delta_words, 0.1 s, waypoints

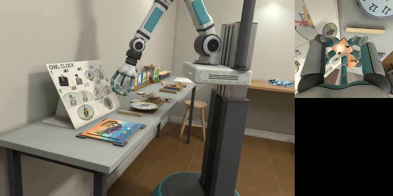R -123 265 1225, -29 95 -8, 27 0 -96, 49, tips 0 -34 147, 29 -9 146, 19 26 146, -19 26 147, -31 -10 146. Base. Camera 388, 1 23 97, 100 -6 0

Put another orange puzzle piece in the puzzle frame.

R left 15 near 101 tipaway 2 ccw 18 close 14t500503498i498500499m500497499r500497499l503500499 B499500500
